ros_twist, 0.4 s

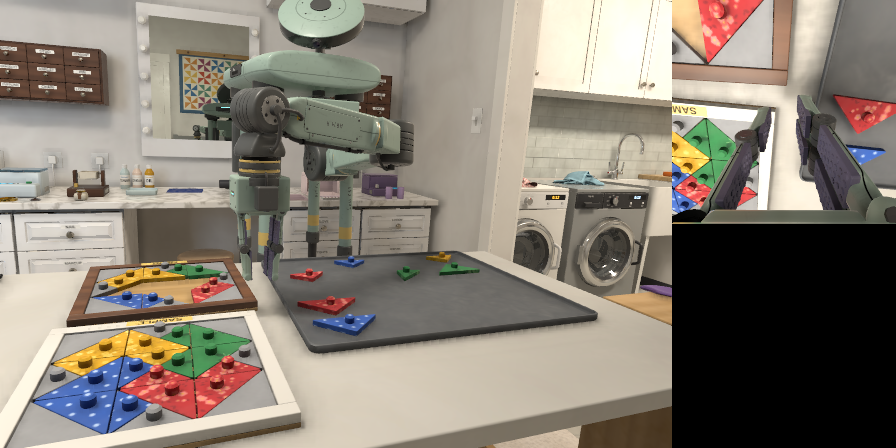R 709 -365 83, 0 0 -100, 5 100 0, 26. Base. Camera 1373 -589 293, -86 47 -19, 47 88 4

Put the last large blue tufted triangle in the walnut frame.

twist: {linear: {x: 0.161, y: 0.156, z: -0.016}, angular: {x: 0.00, y: 0.00, z: -0.01}}
gripper: {position: 0.026}
cmd_vel: {linear: {x: 0.000, y: 0.000}, angular: {z: 0.000}}
